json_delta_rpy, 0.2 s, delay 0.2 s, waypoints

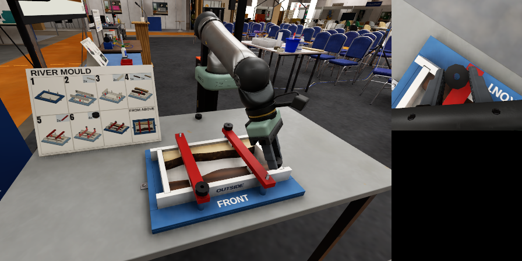R 790 -143 124, 35 29 -89, 63 -78 0, 32. Base. Camera 1081 -446 437, -81 24 -53, 27 96 3

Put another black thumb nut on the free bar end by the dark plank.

{"arm": {"position": {"x": 11.4, "y": -18.4, "z": -2.0}, "rotation": {"roll": -0.2, "pitch": -0.3, "yaw": 0.4}, "grip": 0.00}, "base": {"forward": 0.0, "left": -0.6, "turn_left": 0.0}}
